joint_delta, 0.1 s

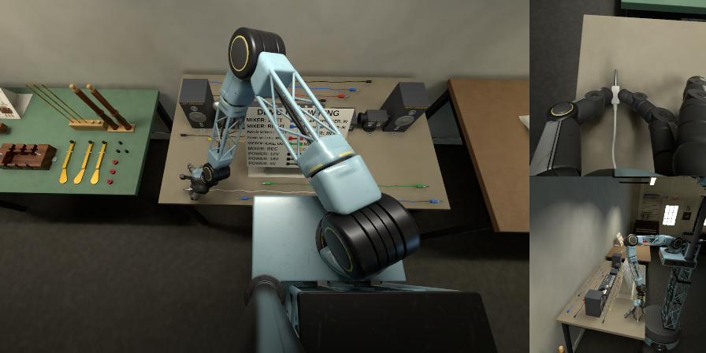R joints -24 83 29 111 -5 -29 30, 360 550 24, 2 57 -82, 100 -3 1, 7, tips 0 -20 175, 30 109 169, 0 10 177, -30 115 165. Torso joints 788. Base. Head 0 69. Camera -4 203 1113, 36 0 -93, 0 -100 0

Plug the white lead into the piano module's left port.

R494483497512515495501493t500530485i500500500m500460473r500494504 B500500500 E500499
